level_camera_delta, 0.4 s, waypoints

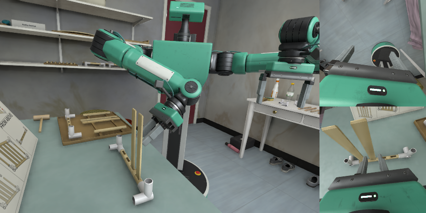R -35 220 462, -67 65 -36, -47 -1 88, 32. L 391 91 520, 0 100 0, -98 0 18, 110. Base. Camera 327, 2 25 97, 100 -7 0

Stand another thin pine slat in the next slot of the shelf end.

R435488617534510465500 L500500500500500500500 B500500500
